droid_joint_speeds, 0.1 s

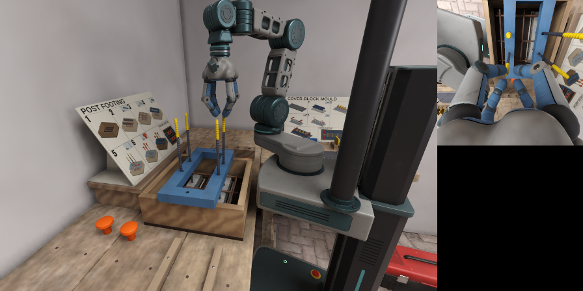R joints 30 -93 -21 112 -2 90 93, 306 116 336, 0 0 -100, 88 -48 0, 25, tips 0 -22 158, 21 0 158, 0 22 158, -22 0 158. Torso joints 595. Base. Camera 3 673 470, 46 -81 -37, -87 -48 -3

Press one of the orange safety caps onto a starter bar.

[-0.04, 0.02, -0.01, -0.11, 0.06, 0.12, -0.04, 0.84, 0.000, 0.000, 0.000, 0.000, 0.000, 0.000, 0.000, 0.000, 0.000, 0.000, 0.000, 0.000, 0.000, 0.000, 0.000, 0.00]
